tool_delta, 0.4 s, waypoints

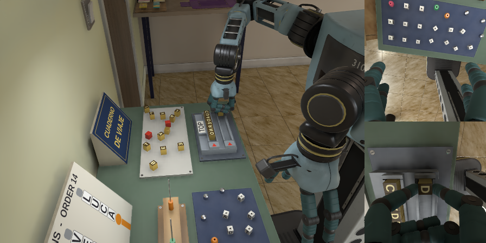R 127 578 784, 0 100 1, 100 0 7, 15, tips 19 -15 131, 19 16 131, -19 -19 81, -19 12 105. L 191 413 285, 0 100 0, -21 0 98, 112, tips 19 66 131, 19 -66 131, -19 -66 131, -19 66 131. Base. Camera 1504, -2 62 79, 100 3 0

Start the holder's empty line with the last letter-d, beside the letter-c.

R500500504500500500485t500504499i500492497m500498504r500508490 L500500500 B500500500
